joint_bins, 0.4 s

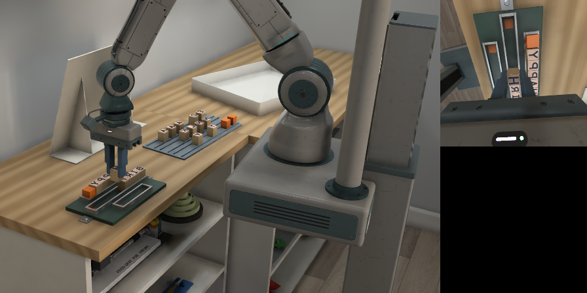R joints -6 34 22 121 -25 29 -36, 449 173 875, 0 1 -100, 99 -13 0, 21. Torso joints 543. Base. Camera -176 1294 1505, 29 -87 -40, -94 -34 5

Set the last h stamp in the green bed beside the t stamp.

121 138 119 128 120 118 133 25 128 128 128 128
